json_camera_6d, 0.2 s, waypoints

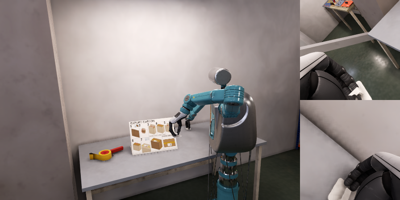R 447 322 2364, 6 98 18, -24 -16 96, 32, tips 15 24 124, 21 71 125, 4 71 125. L 162 206 1259, 9 97 22, 96 -14 26, 7, tips 15 -35 124, 21 -58 125, 4 -57 125. Base. Camera 1607, -5 -98 -21
{"right": {"position": [0.447, 0.322, 2.364], "rotation": [-0.970, 0.098, -0.224, -0.237, -0.157, 0.959], "gripper": 0.032, "thumb": [0.015, 0.024, 0.124], "index": [0.021, 0.071, 0.125], "middle": [0.004, 0.071, 0.125]}, "left": {"position": [0.162, 0.206, 1.259], "rotation": [-0.279, -0.186, 0.942, 0.957, -0.142, 0.255], "gripper": 0.007, "thumb": [0.015, -0.035, 0.124], "index": [0.021, -0.058, 0.125], "middle": [0.004, -0.057, 0.125]}, "base": [0.000, 0.000, 0.000]}

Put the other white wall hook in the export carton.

{"right": {"position": [0.447, 0.322, 2.364], "rotation": [-0.970, 0.098, -0.224, -0.237, -0.157, 0.959], "gripper": 0.023, "thumb": [0.015, 0.028, 0.124], "index": [0.021, 0.066, 0.125], "middle": [0.004, 0.066, 0.125]}, "left": {"position": [0.162, 0.206, 1.259], "rotation": [-0.279, -0.186, 0.942, 0.957, -0.141, 0.255], "gripper": 0.000, "thumb": [0.015, -0.044, 0.121], "index": [0.020, -0.052, 0.123], "middle": [0.004, -0.053, 0.124]}, "base": [0.000, 0.000, 0.000]}
